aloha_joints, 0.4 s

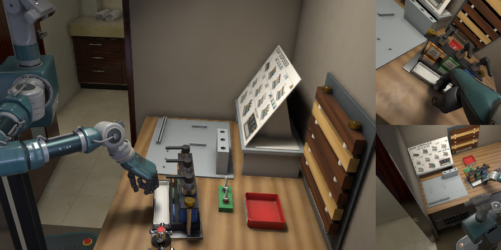R joints 83 101 -87 129 70 -61 41, 392 -366 80, -12 5 -99, 98 -13 -12, 15, tips 15 32 124, 24 62 125, 6 62 125, -10 40 65, -22 39 59. Torso joints 653. Base. Camera 357 -1204 750, 18 86 -47, 98 -19 2
[1.448, 1.758, -1.519, 2.243, 1.228, -1.070, 0.721, 0.16, 0.015, 0.032, 0.124, 0.024, 0.062, 0.125, 0.006, 0.062, 0.125, -0.010, 0.040, 0.065, -0.022, 0.039, 0.059, 0.653, 0.000, 0.000, 0.000]

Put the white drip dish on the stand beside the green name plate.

[1.560, 1.857, -1.372, 2.331, 1.449, -1.303, 0.644, 0.16, 0.015, 0.031, 0.124, 0.024, 0.063, 0.125, 0.006, 0.062, 0.125, -0.010, 0.040, 0.065, -0.021, 0.039, 0.059, 0.652, 0.000, 0.000, 0.000]
